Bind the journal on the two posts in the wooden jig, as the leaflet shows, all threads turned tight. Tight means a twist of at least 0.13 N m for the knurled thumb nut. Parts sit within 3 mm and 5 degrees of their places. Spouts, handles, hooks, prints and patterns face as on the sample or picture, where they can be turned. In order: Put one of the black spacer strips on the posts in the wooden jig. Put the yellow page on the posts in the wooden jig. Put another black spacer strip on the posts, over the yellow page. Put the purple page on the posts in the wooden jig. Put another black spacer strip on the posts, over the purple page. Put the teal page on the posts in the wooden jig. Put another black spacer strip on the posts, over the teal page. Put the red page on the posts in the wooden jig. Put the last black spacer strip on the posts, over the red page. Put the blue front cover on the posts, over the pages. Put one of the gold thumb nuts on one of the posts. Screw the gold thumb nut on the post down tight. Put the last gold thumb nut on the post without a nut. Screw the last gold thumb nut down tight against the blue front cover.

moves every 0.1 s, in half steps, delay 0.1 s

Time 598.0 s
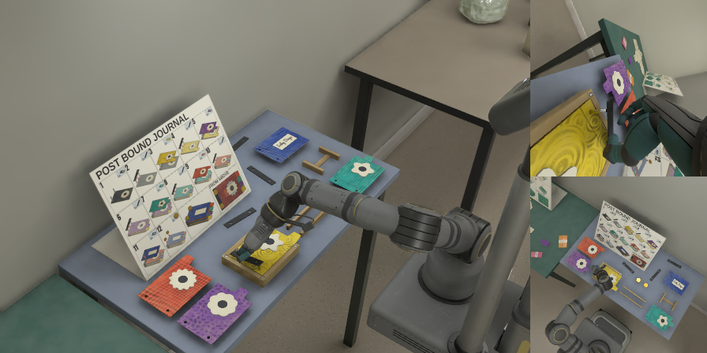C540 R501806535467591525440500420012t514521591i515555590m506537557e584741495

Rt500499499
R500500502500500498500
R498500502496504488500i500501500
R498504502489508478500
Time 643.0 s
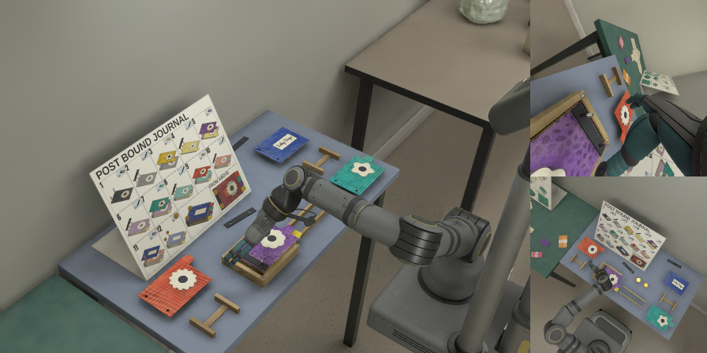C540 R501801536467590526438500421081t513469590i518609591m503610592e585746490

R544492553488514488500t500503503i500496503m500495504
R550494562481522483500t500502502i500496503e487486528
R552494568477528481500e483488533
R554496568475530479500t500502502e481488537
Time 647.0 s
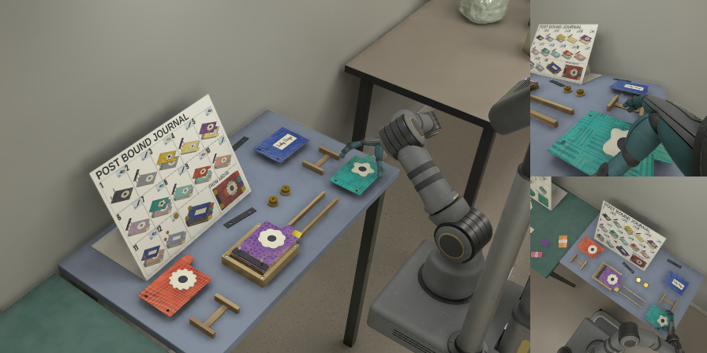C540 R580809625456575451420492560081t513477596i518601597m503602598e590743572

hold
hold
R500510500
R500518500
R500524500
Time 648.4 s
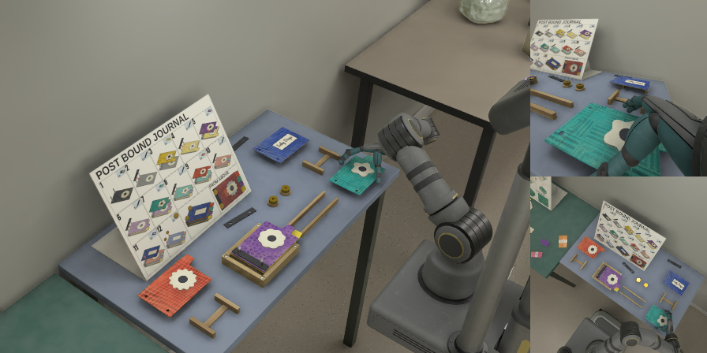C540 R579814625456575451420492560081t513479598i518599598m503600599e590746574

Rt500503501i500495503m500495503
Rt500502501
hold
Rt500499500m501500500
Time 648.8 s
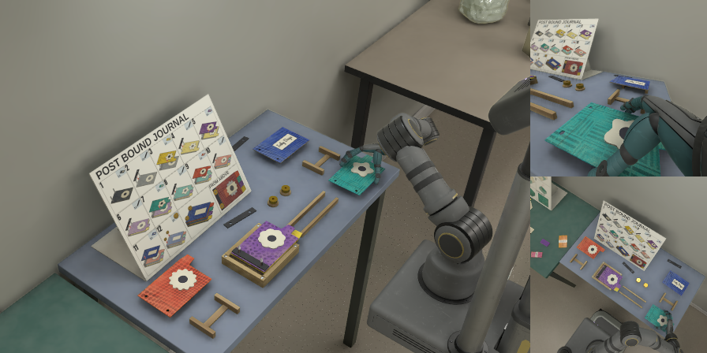C540 R579814625456575451420492560081t513483599i518594601m503595602e590746574

Ri500499500
Rt500501500i500498501m500499500
Rm500498501
hold
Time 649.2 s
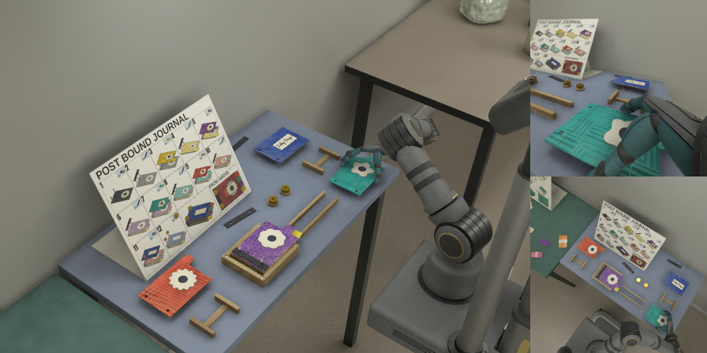C540 R579814625456575451420492560081t513483599i518593602m504595602e590746574

Ri500498501m500498501
Rt500501501m500498501
hold
Rt500502501m500498501
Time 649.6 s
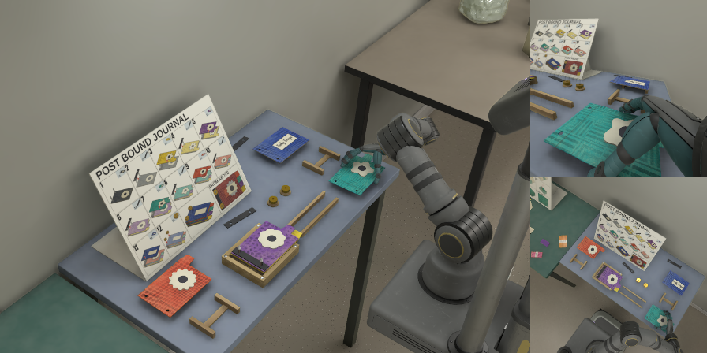C540 R579814625456575451420492560081t513483600i517591603m504595603e590746574

Ri500499501m500497501
hold
hold
R500492500
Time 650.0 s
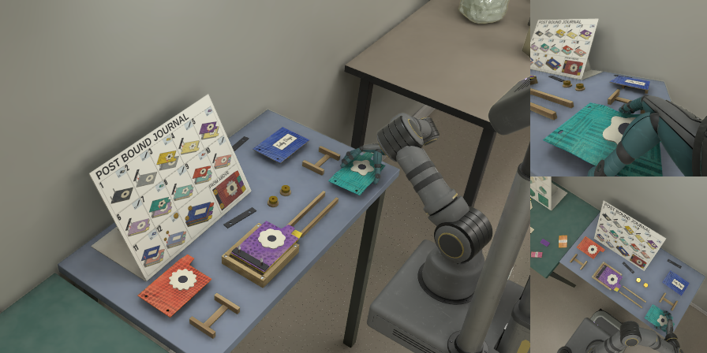C540 R579814625456575451420492560081t513484600i517590604m504593604e590746574

R498482500
R492470492
R481460481
R463456457e484458446
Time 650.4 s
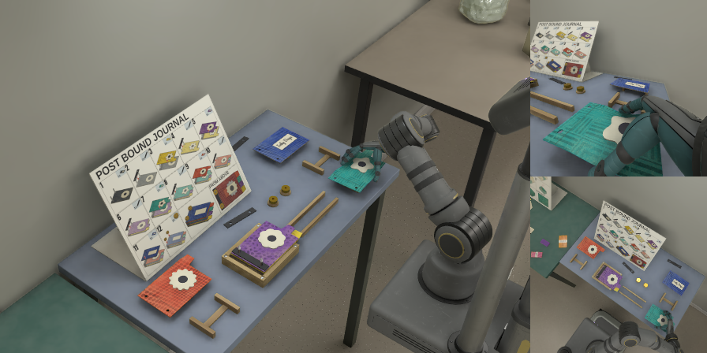C540 R579811624456575451420492560081t513485600i517590604m504593604e590744573

R442458436e479448425
R425466416e479444407
R417472407500500502500e489442398
R413480403e499446396
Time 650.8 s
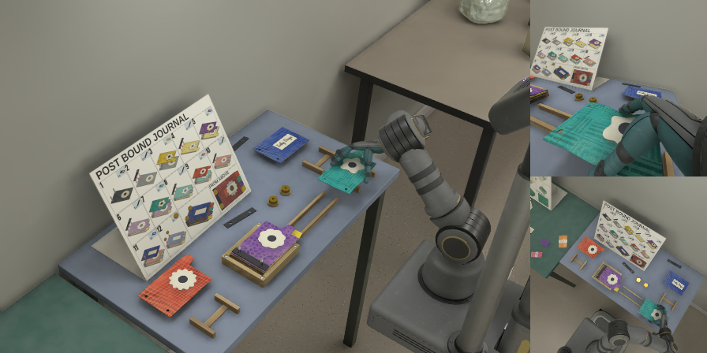C540 R568804612456575451420492560081t513485600i517590604m504593604e587736561

R413484401e511450398
R411488401e521454401
R411490401e531458409
R411494401t499500500m500499500e539464417
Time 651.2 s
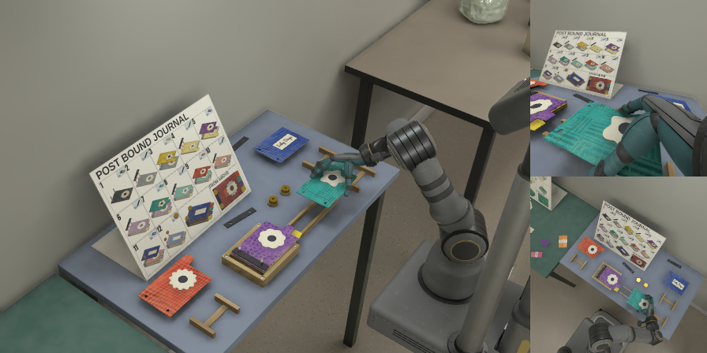C540 R553802595455575451421492560081t513485600i517590604m504593604e588727543

R411494401500500502500e546468426
R411496401e546474436
R411498401e542480447
R411498399t501500500e534486453
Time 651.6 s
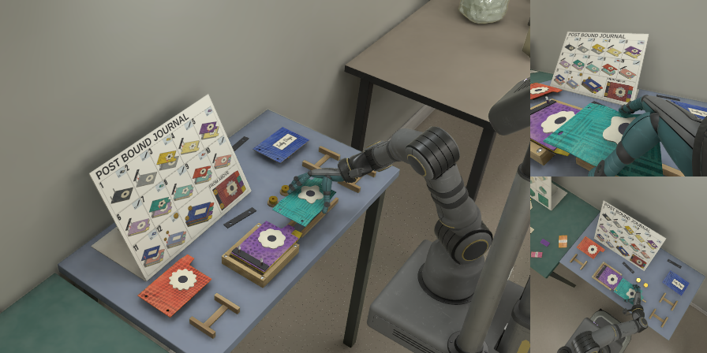C540 R537801577454575451421491560081t512484600i517590604m504593604e596721529

R413500401500500500500e525492457
R417500405e513498460
R423502413t500501500
R436502428
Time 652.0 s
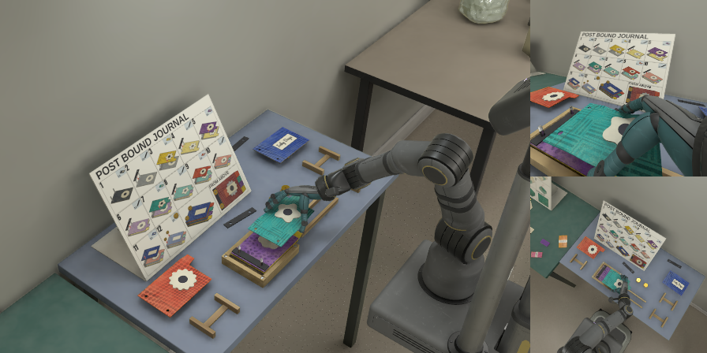C540 R522801559455575451421491560081t513483600i517590604m504593604e600719521

R452504448
R473502471
R488502488
hold
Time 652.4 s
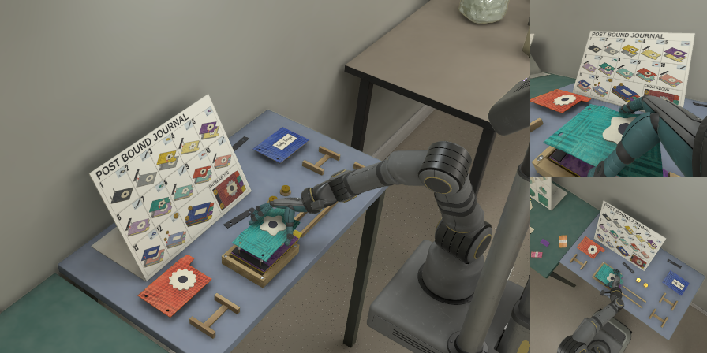C540 R514802550455575451421491560081t513484600i517590604m504593604e599720517

hold
hold
hold
hold
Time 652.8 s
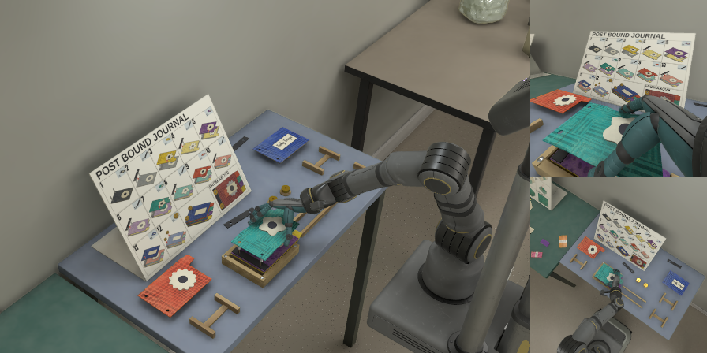C540 R514802550454575451421491560081t513484600i517590604m504593604e599721516

hold
R502498504
hold
hold
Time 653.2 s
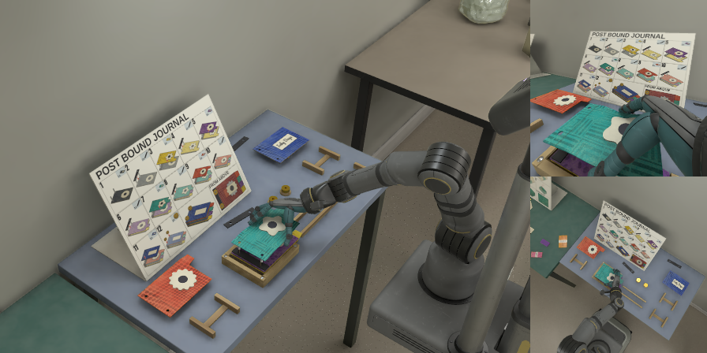C540 R514802550454575451421491560081t513484600i517590604m504593604e599721517

R500500502
hold
hold
R500506502502502500500
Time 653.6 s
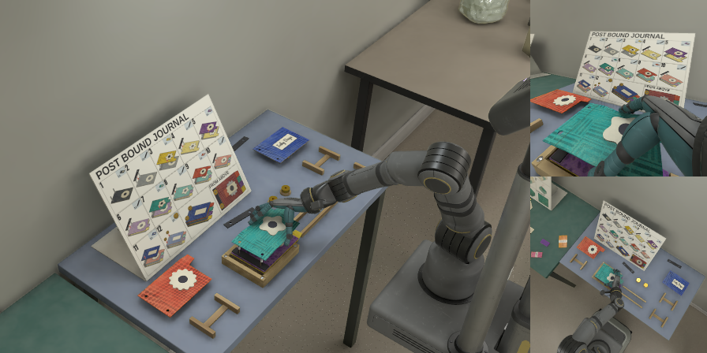C540 R514802551454575451421491560081t513484600i517590604m504593604e599720517

R500512502
hold
hold
hold
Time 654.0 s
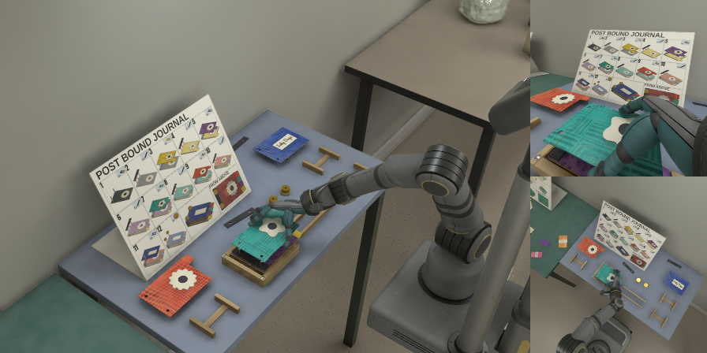C540 R514803551454575452421490561081t513484600i517590604m504593604e598721516

hold
R500502502502500498500
R500504500504500498500
R500508500
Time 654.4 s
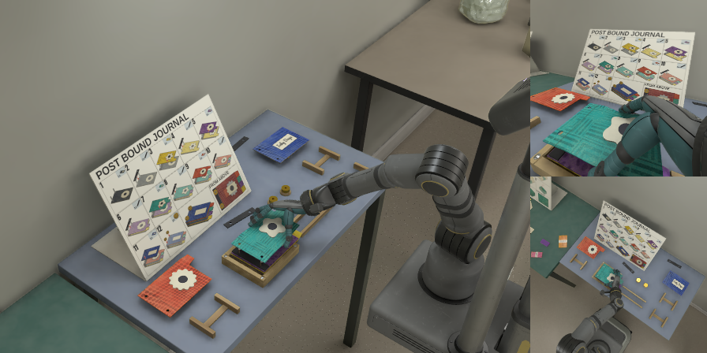C540 R514803551454576453421490561081t513484600i517590604m504593604e598721516

R500510500
R500510502
R500508502
R500508502502500498500
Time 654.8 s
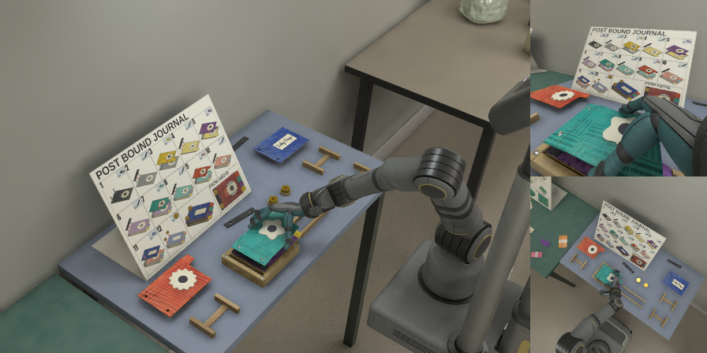C540 R514805551455576454421490561081t513484600i517590604m504593604e597722514

R498508500
R498508502502500498500
R500508504
R502508502502500498500
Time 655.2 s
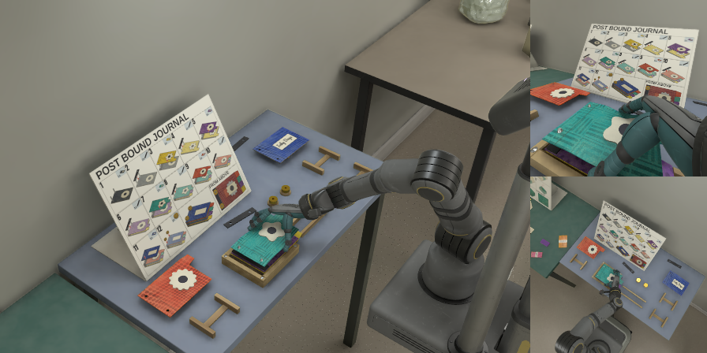C540 R514807551456577455421490561081t513484600i517590604m504593604e595723514

R502506500
R502504500
R500502502
hold
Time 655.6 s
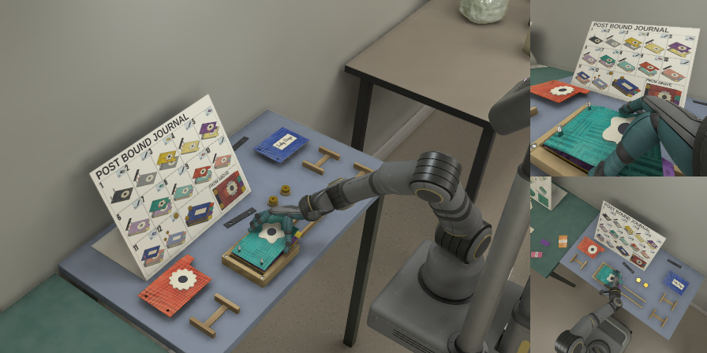C540 R514808550456578455421490561081t513484600i517590604m504593604e595724513

hold
hold
R498500498
R496500496
R494500492
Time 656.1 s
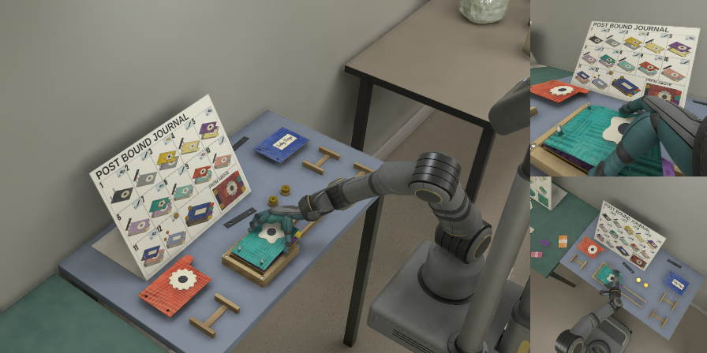C540 R514808551456578455421490561081t513484600i517590604m504593604e594724513

R494498492
Rm500499500
Rt500499500i500501500m500501500
Rt500498499i500502499m500502499
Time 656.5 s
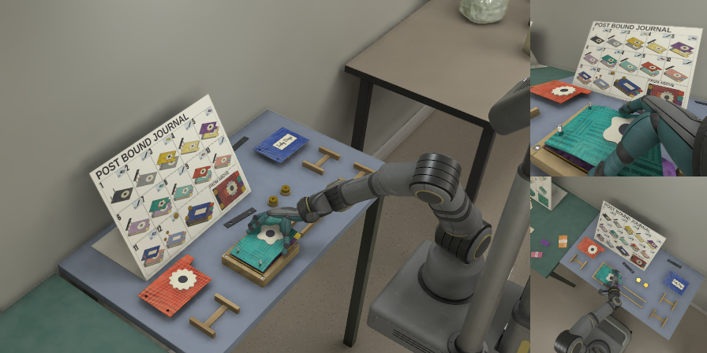C540 R513808549456578455421490561081t513484600i517590604m504593603e594724512

R500500502t498498499i500503499m500502499
Rt501497498i500504498m500502498
Rt500495498i500509495m500506496
Rt500494496i500511493m500507495
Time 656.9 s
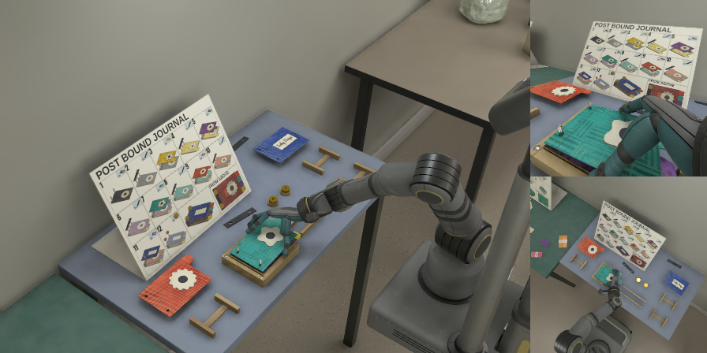C540 R513808549456578455421490561081t512482599i517590604m504595603e594724512

Rt498497498i500510493
Rt500500499
hold
hold
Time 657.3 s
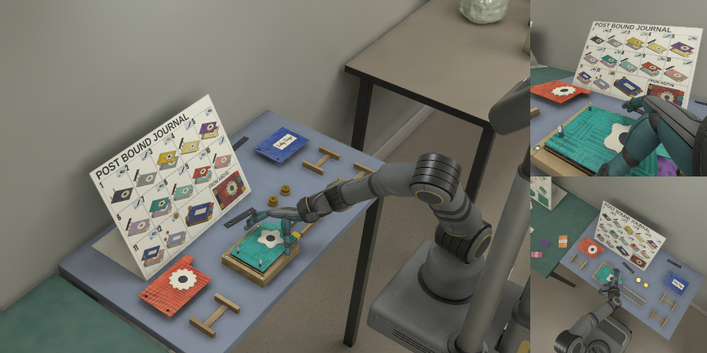C540 R513808549456578455421490561081t512476596i517599599m504602598e594724512

R500498502
R500486502
R500474502
R500464502
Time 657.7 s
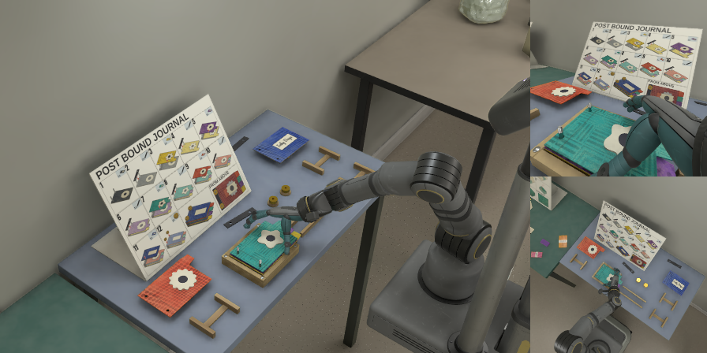C540 R513807549456578455421490561081t513477596i517602596m504602597e595724513

R500462502
R500472502
hold
hold
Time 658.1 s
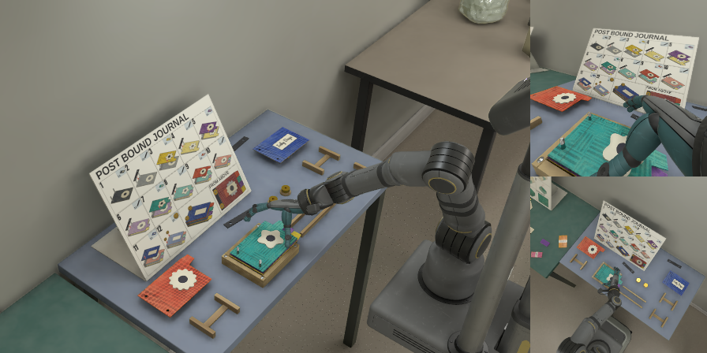C540 R513802549456578455421490561081t513477596i517602596m504602597e601720516

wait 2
Rt500501501i499498502m500493502
Rt502504503i498494504m500468502
Rt500508506i496490507m501444485
Rt499510506i496489506m501445468
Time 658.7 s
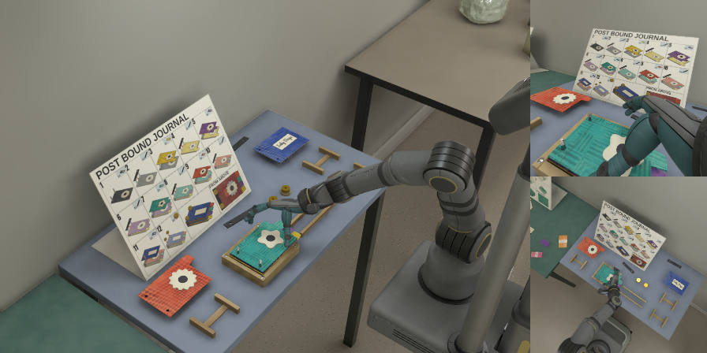C540 R513801549456578455421490561081t513478597i517600598m504592600e601720516

Rt501508504m501466468
Rt500505502m500488481
Rm501497491
Rm500499495
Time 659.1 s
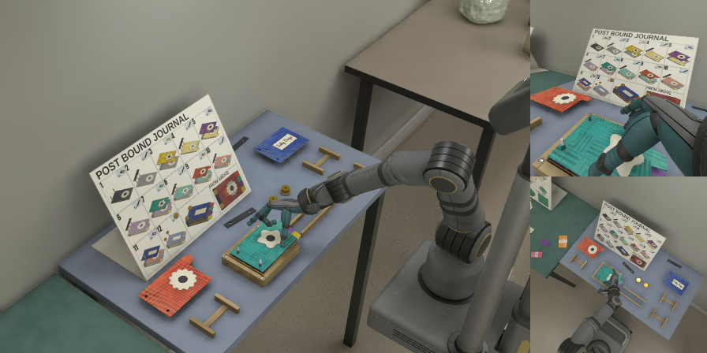C540 R513801549456578455421490561062t513488603i513589604m505537567e601720516

R500496502t499508502i500497501m500499496
R500480502t500511499i500492501m500500498
R498462502t500511496i500489496
R488444506502502498500t500511490i500488491e545480533
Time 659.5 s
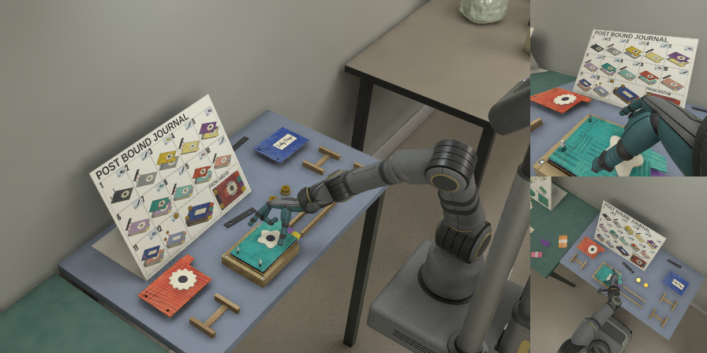C540 R513799549456578455421490561050t513497604i513583605m505537563e602719517

R475436517502506496500t500511488i500488487
R453438530504508496500t500512490i500490490
R435446542504510494500t501511495i501490495
R424462551504510492500t501509498i501491499
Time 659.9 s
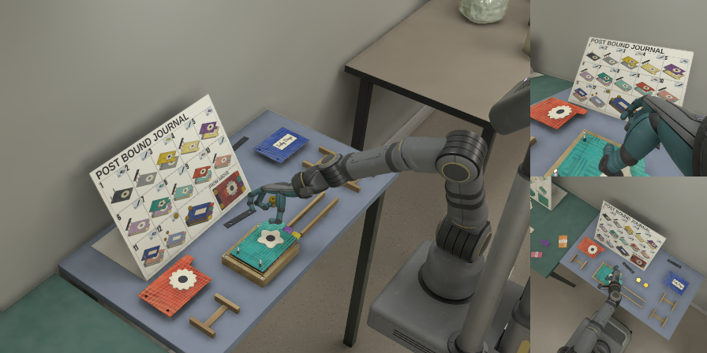C540 R507789552457580458423491563028t513512592i513567592m505537563e608717521

R420474555504510492500i501495500
R422484561504512492500t500502500i500495500e403556477
R424492565504512492500i501496500e406562491
R432502570504512490500e410564507
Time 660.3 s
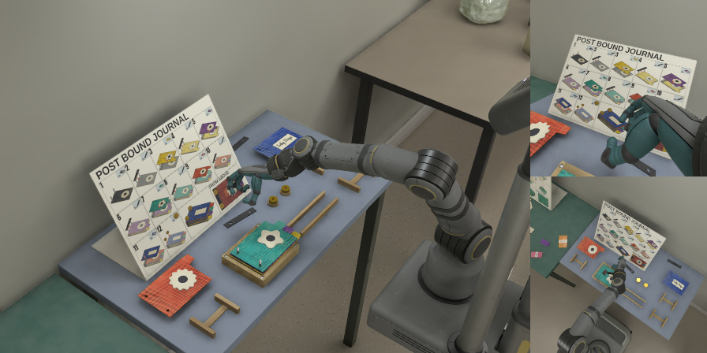C540 R495784560458583462426493567018t514518591i514560592m505537563e593724515

R442514574504512490500t500503500i500498500e421560523
R469532577504512492500t500500499e441548528
R498548572504512492500t500501499i500498499m500500498e461534527
R528560557504512492500t500501500i500500499m500499500e482516515
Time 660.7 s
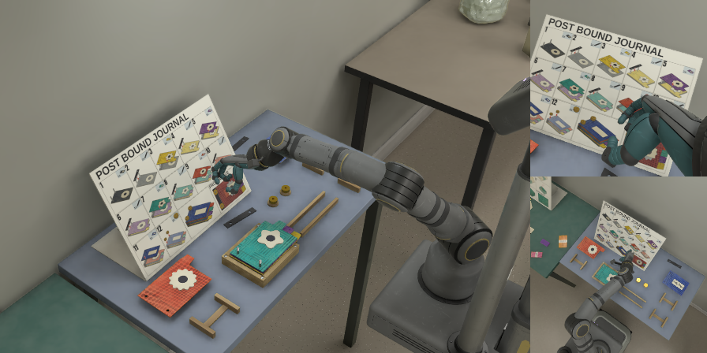C540 R485788575462586468431496572015t514519591i514557592m505537562e578735518

R547568538504510492500t500501500i500499500m500500499e496504502
R557576522504510492500i500499500m500500499e502500494
R557580514504510492500i500500501m500500501e502500492
R546580506502510492500t501502500i500501500m500500501e496506492
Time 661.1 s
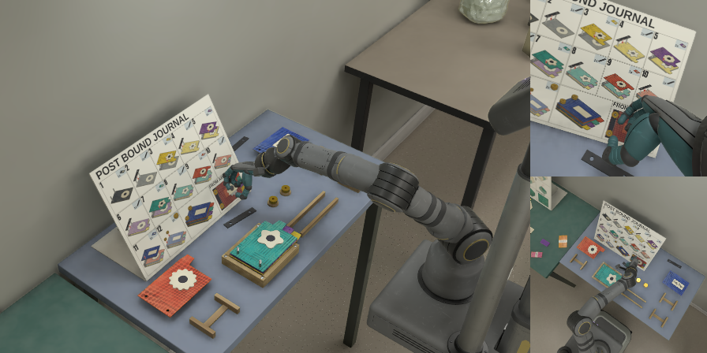C540 R492800581464589472436498576013t514520591i514556591m505537561e576737520

R536574505502508492500
R522564503
R512550502
R504528502
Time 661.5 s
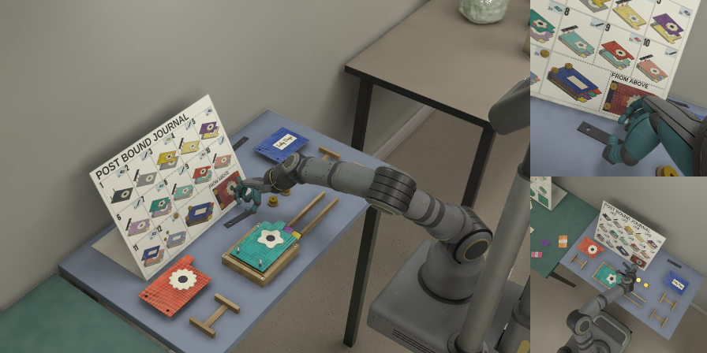C540 R498813582466591474439500579012t514522591i514557591m505536562e575738519

R502512500
hold
hold
hold
R500508502
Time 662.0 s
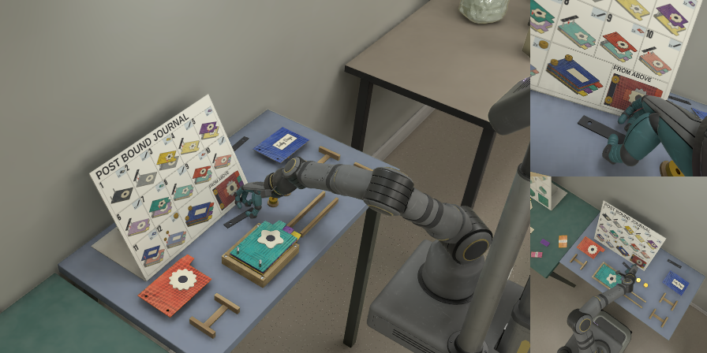C540 R498816582466591474439500579012t514522591i514557591m505536562e574739519

R498516504
R498520504
R498516502
R500510502
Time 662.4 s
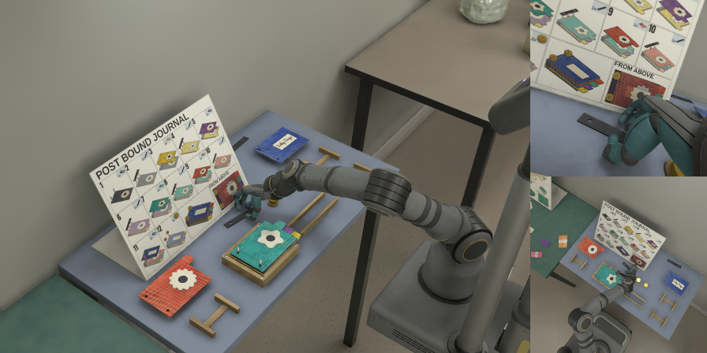C540 R498818582467591474439500579012t514522591i514557591m505536562e573740520

hold
hold
Rt500502500i500497500
Rt500504500i500495500
R500500500t500504500
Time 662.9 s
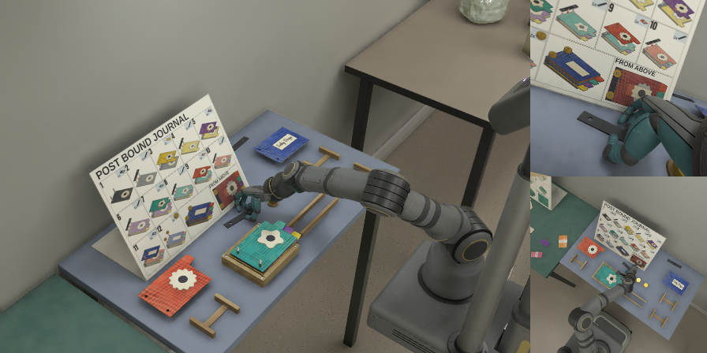C540 R498819583466591474439500579012t514522591i514557591m505536562e572741520

Rt500503500i500495500
Rt500502500i500495500
Rt500502500i501495500
Rt500499499i500499499
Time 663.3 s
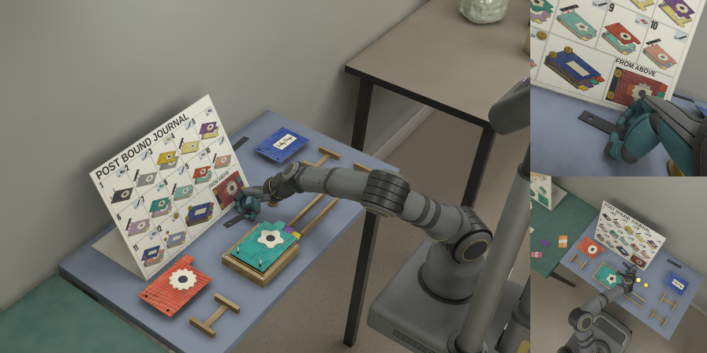C540 R498819582466591474439500579006t514526591i515552592m505536562e572741520

Rt501502497i501497497m500500498
Rt501505496i501495496m500500497
hold
Rt500506498i501494498m500500497
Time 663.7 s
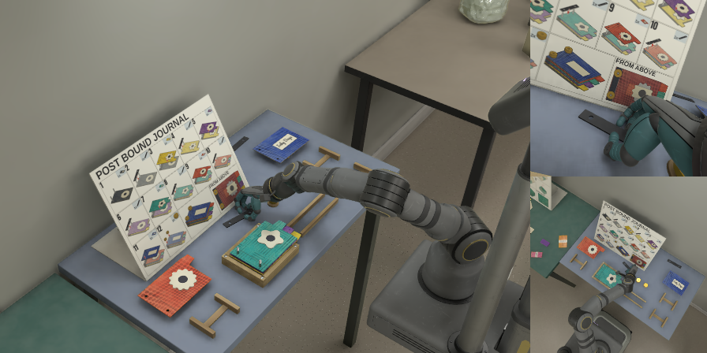C540 R498819582466591474439500579006t515525590i515551591m505537561e572741520

hold
Rm500500497
Ri501494497
hold
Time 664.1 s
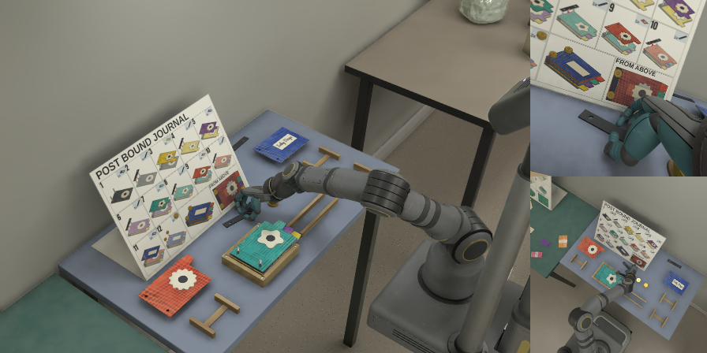C540 R498819582466591474439500579006t515525590i515551592m505537557e572741520

R502492502m500500498
R502486502
R502486502
R500492502500502500500m500501498
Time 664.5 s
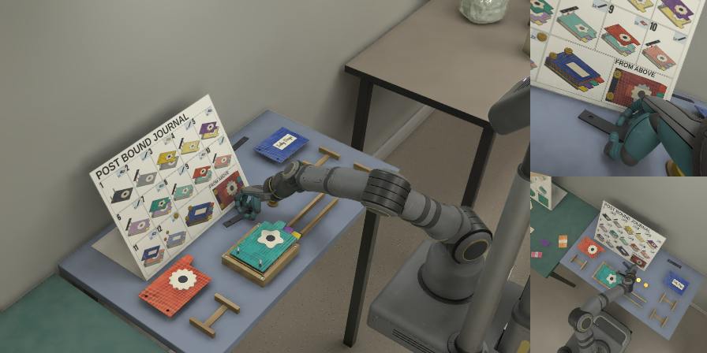C540 R498818582466591474439500579006t515525590i515551592m505537555e573740520

R500496502
hold
hold
R500482500500492500500
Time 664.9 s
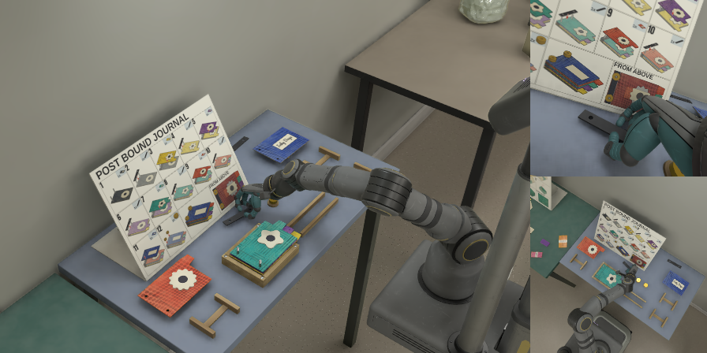C540 R498817582466591475440500580006t515525590i515551592m505538553e573740520

R500468496500482500500
R502456492500470500500t500505498e510484512
R501456484498460500500i501495497e511486516
R501458478498456500500t500504498
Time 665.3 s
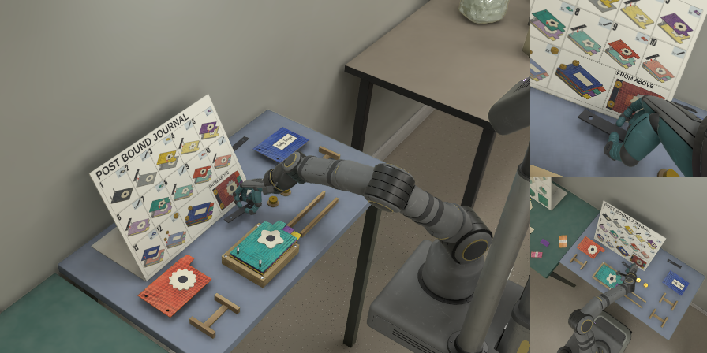C540 R498812581470591471430500572006t515525590i515551592m505538553e575738521

R501464474498454500500
R499468470500454500500
R499474466500454500500
R501478464500454500500
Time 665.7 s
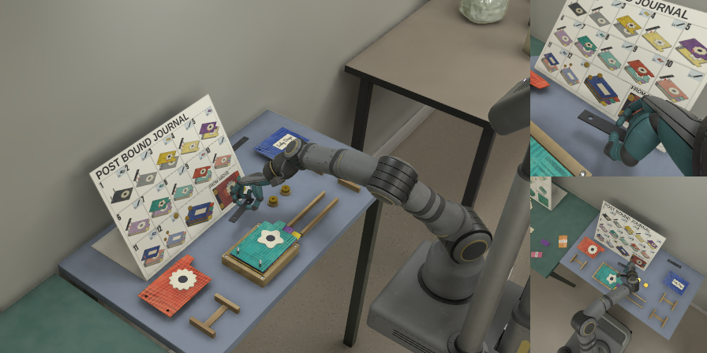C540 R498806576479591464413500550006t515525590i516551592m505538553e576736524

R501482464498454500500
R501484464498454500500
R501486464498454500500e490508514
R501488462498454500500e490510510
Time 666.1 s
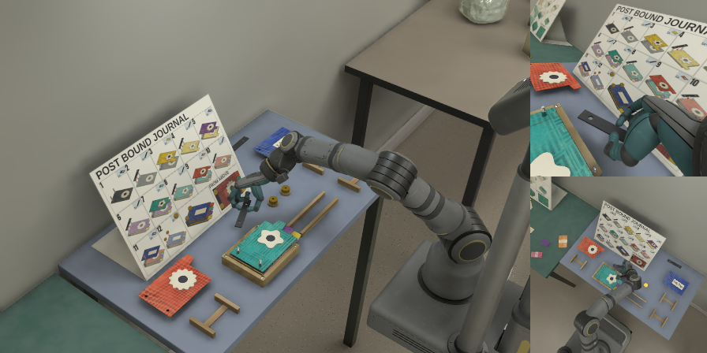C540 R499803569490591459403500524006t515525590i516551592m505538553e576735528

R501490462498454500500e488512512
R501492460498456500500e490514512
R501492460498456500500
R501494460500454500500
